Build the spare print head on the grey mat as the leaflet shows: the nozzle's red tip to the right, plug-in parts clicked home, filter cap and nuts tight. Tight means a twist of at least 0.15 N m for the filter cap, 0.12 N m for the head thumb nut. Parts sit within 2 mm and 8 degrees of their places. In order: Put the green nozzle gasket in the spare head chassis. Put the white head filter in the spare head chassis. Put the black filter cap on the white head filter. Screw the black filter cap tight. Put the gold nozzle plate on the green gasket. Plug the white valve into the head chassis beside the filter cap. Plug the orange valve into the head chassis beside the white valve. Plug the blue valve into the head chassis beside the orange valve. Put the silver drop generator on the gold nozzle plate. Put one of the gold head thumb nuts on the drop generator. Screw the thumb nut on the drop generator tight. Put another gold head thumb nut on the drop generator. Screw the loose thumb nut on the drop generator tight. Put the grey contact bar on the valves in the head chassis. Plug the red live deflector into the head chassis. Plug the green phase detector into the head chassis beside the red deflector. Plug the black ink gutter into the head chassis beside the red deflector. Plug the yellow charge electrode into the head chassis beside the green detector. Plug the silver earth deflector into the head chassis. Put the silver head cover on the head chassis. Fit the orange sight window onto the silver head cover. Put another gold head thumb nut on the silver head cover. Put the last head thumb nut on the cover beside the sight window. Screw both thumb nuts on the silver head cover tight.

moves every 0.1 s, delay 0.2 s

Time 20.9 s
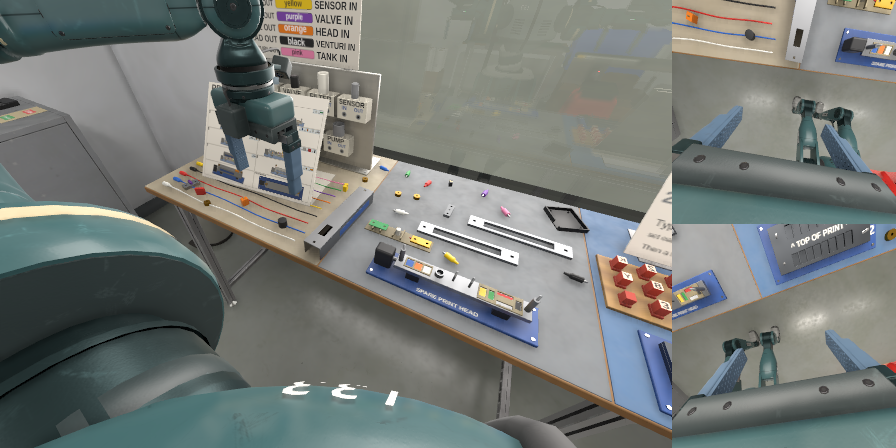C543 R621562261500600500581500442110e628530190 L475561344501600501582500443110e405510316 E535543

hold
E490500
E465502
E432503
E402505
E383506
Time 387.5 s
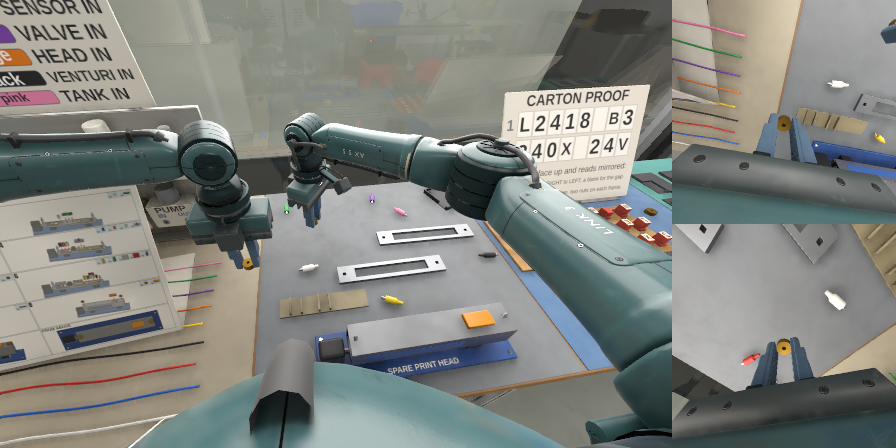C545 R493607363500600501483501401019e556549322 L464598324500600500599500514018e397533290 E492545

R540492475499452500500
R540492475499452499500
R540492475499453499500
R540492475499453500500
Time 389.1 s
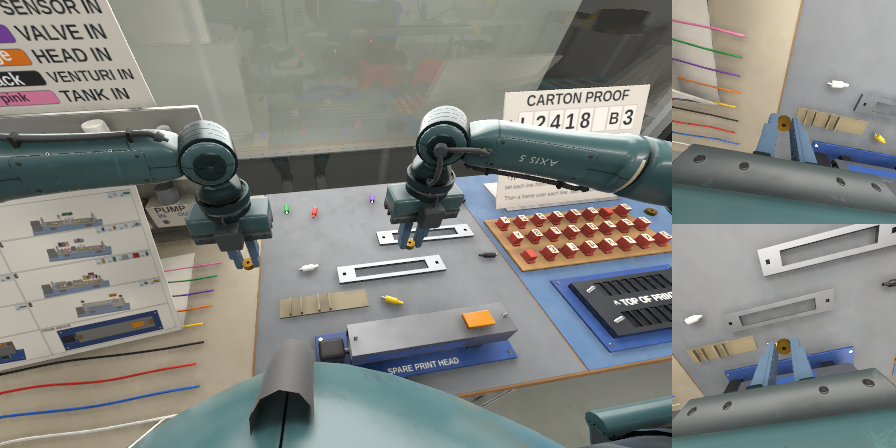C545 R538597335500600500599500513019e607544306 L463598324500600500599500514018e397533290 E492545

R501500499500499500500 B474479500
B467474500
B465473500
B469475500
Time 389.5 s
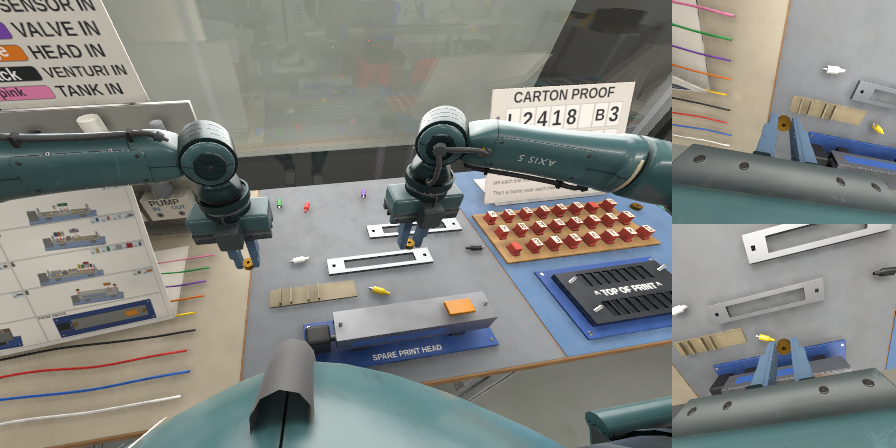C545 R537598335500600500599500514019e605544308 L463597324500600500599500514018e395533292 E492545

R500500500 B475480501
B486488501
hold
hold
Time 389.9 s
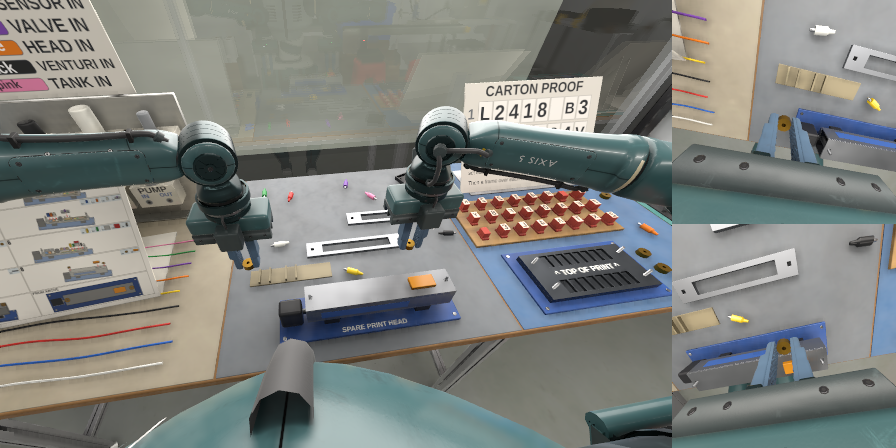C545 R537597335500600500599500514019e606544306 L463597324500600500599500514018e397533291 E492545

hold
hold
hold
hold
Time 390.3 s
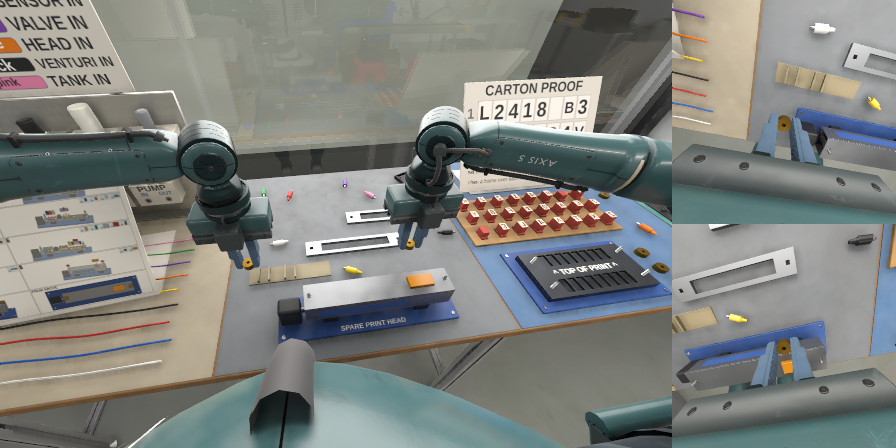C545 R538598335500600500599500514019e607544306 L463597324500600500599500514018e397533290 E492545

L514499495
L530499489
L544498484
L550498482
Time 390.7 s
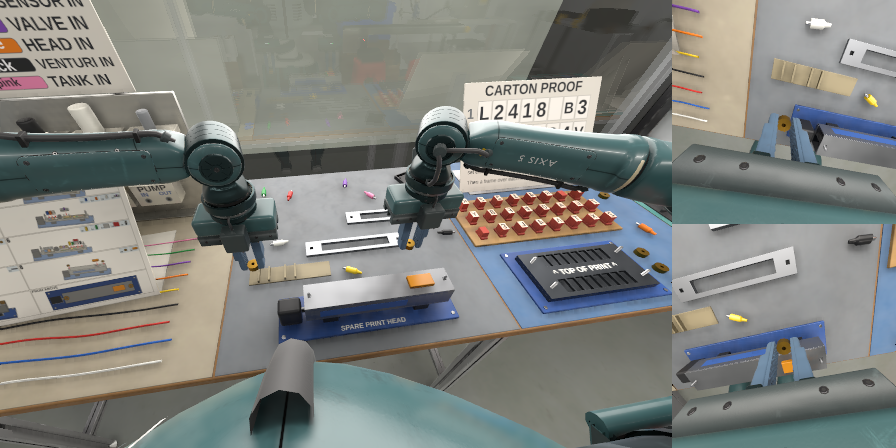C545 R538598335500600500599500514019e607544306 L470597322500600500599500514018e401533293 E492545

L546501483e535497518
L535505487
L520510493
L507514498
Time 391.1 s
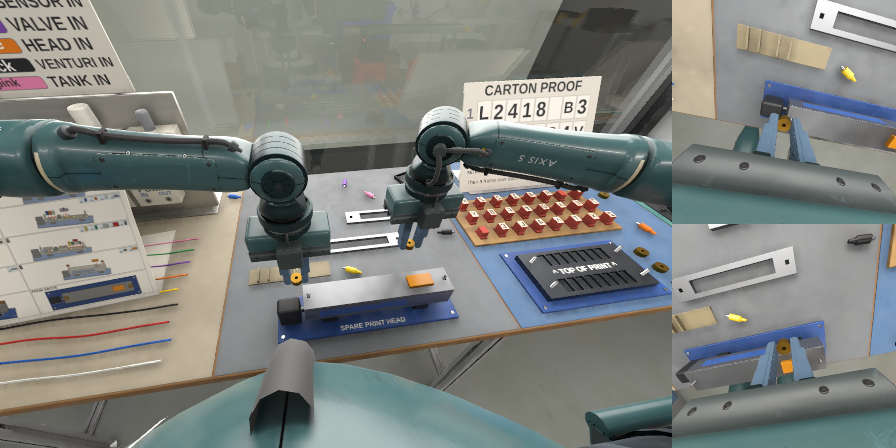C545 R538597335500600500599500514019e606544306 L489598314500600500599500514018e416532301 E492545

L501511500
L500505500
hold
L500500500
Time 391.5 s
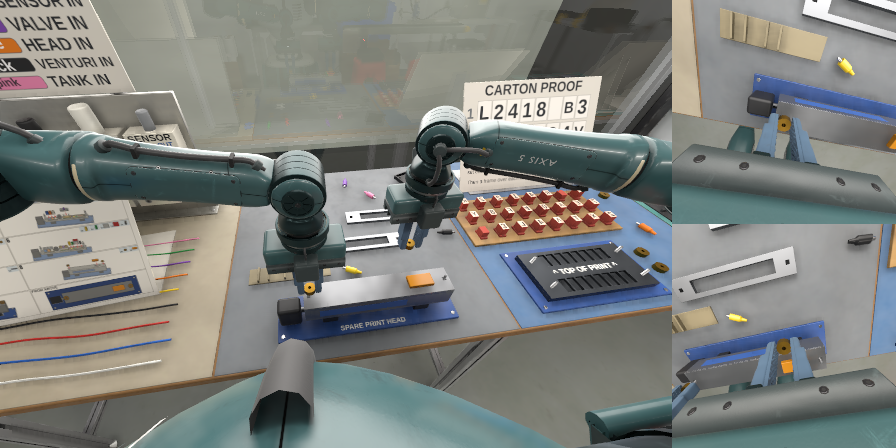C545 R538597335500600500599500514019e607544306 L491602314500600500599500514018e418535302 E492545

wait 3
L499499499
L498499498501499500500
L498499498
hold
hold
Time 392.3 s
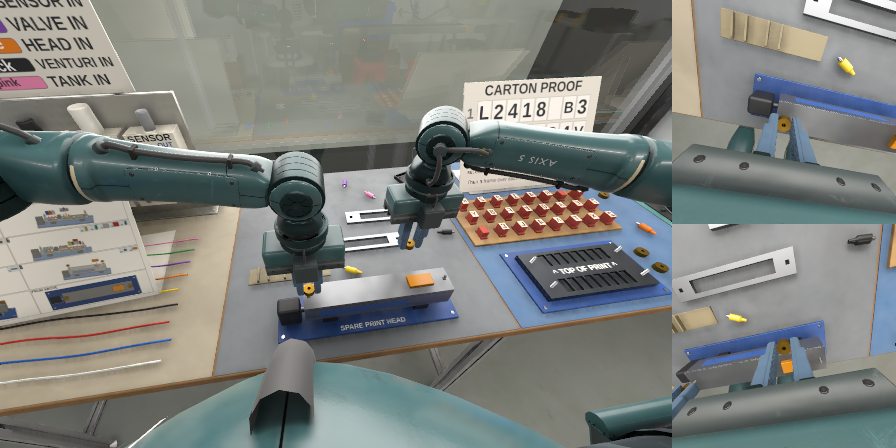C545 R538597335500600500599500514019e607544306 L491602313500600501599500515018e418534302 E492545

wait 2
L500501500499500500500
L500504500
L499505500
L499505500
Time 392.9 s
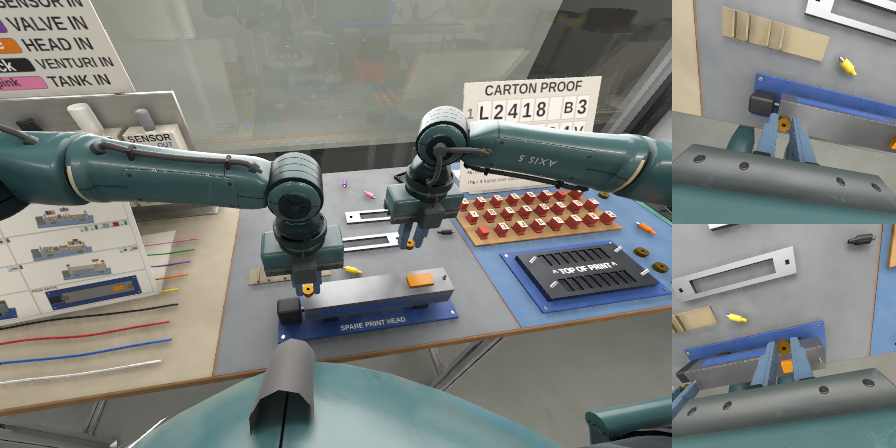C545 R538597335500600500599500514019e607544306 L491603313500600500599500515018e418535302 E492545

L500506500
L500506500
L500504500
hold
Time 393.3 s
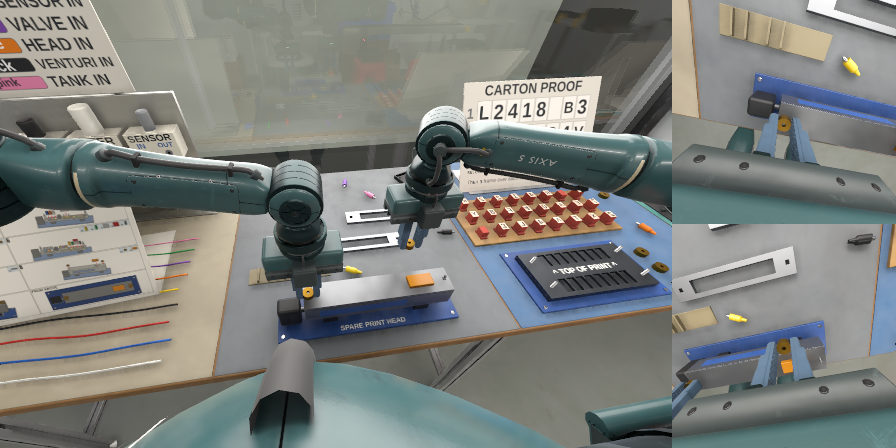C545 R538597335500600500599500514019e607544306 L490605313500600500599500515018e418536302 E492545

hold
R513499489
R527498478
R535498473
R533501473499500500500
